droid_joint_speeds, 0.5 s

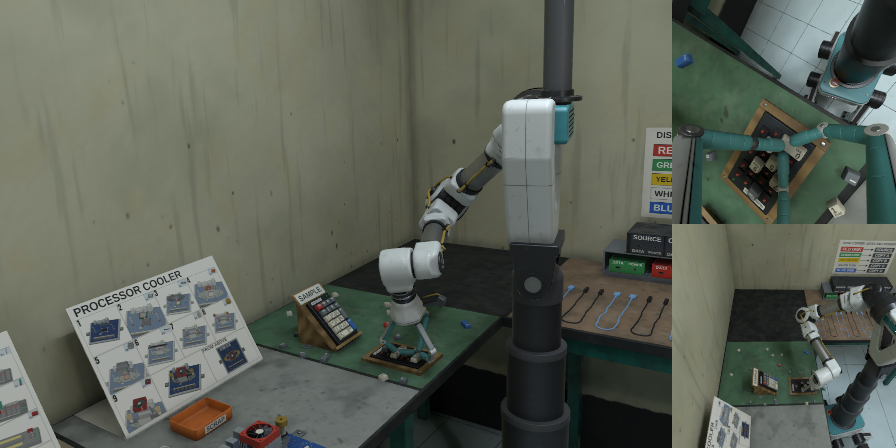R joints 49 29 -104 122 49 -102 21, 289 -101 11, -6 -34 -94, 16 93 -34, 10, tips 0 -5 167, 14 7 167, -12 6 167. Torso joints 505. Base. Camera -156 1266 724, 42 -88 -24, -91 -42 -6

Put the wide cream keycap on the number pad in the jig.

[0.00, 0.00, 0.00, -0.01, 0.00, 0.00, 0.00, 0.90, 0.000, -0.023, 0.002, 0.006, 0.004, 0.003, -0.009, 0.005, 0.003, 0.000, 0.000, 0.000, 0.000]
